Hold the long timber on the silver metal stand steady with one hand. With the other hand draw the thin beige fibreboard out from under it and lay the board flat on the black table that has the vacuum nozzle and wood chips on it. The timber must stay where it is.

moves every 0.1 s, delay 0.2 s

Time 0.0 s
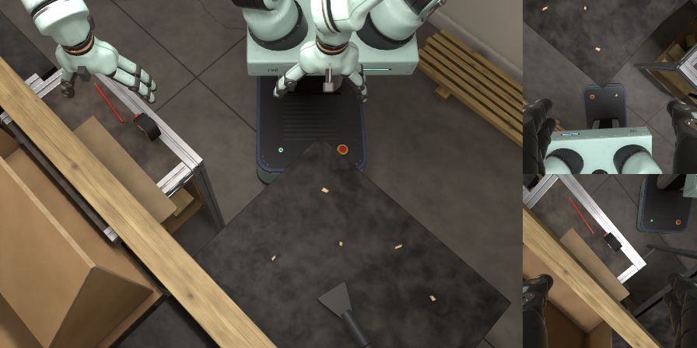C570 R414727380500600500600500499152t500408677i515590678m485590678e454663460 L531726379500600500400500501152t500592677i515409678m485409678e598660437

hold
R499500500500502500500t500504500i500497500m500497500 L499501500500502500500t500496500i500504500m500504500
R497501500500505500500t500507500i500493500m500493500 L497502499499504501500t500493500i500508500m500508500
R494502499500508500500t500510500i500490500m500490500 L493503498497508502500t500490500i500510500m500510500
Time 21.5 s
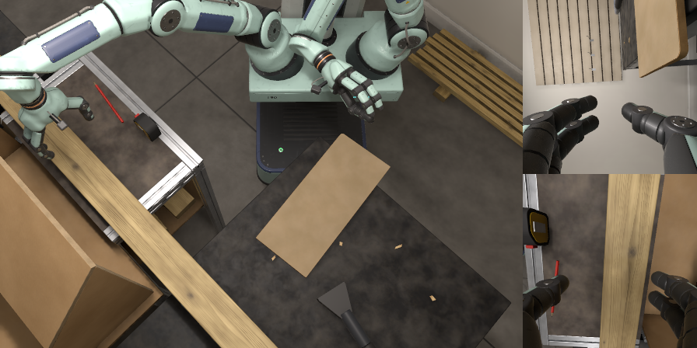C570 R372773377500600500429500430114t500431677i515567678m485567678e438724433 L570783395559500419500600500032t500528677i515473678m485473678e566704469

hold
hold
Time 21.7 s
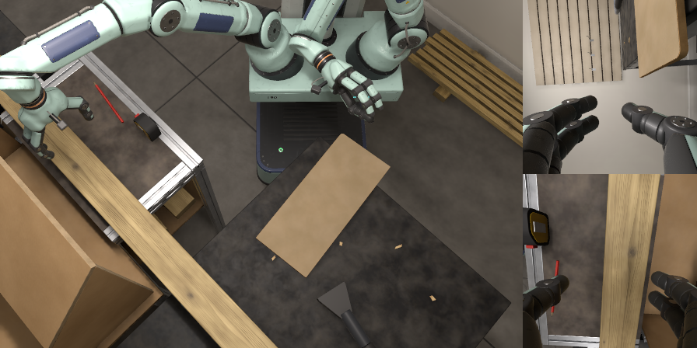C570 R372772377500600500429500430114t500431677i515567678m485567678e438724433 L570783395559500419500600500032t500528677i515473678m485473678e566704469

hold
hold
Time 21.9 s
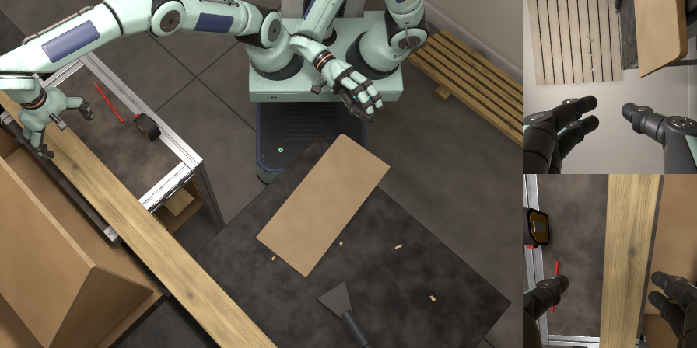C570 R372772377500600500429500430114t500431677i515567678m485567678e438724433 L570783395559500419500600500032t500528677i515473678m485473678e566704469

hold
hold
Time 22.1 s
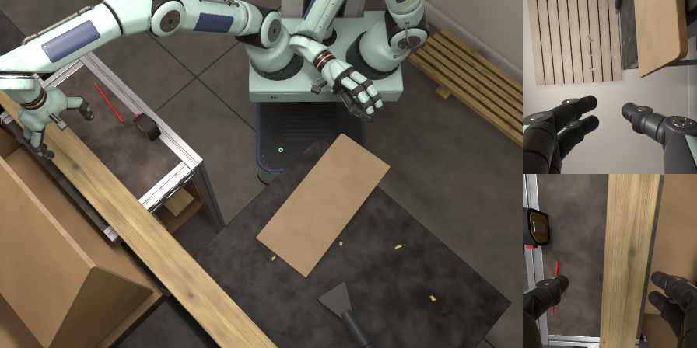C570 R372772377500600500429500430114t500431677i515567678m485567678e438724433 L570783395559500419500600500032t500528677i515473678m485473678e566704469

hold
hold
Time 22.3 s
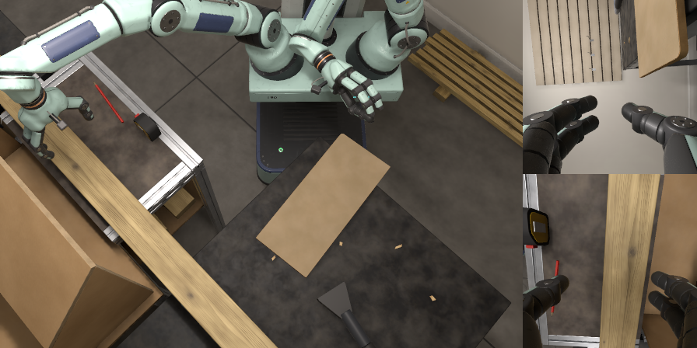C570 R372772377500600500429500430114t500431677i515567678m485567678e438724433 L570783395559500419500600500032t500528677i515473678m485473678e566704469

done
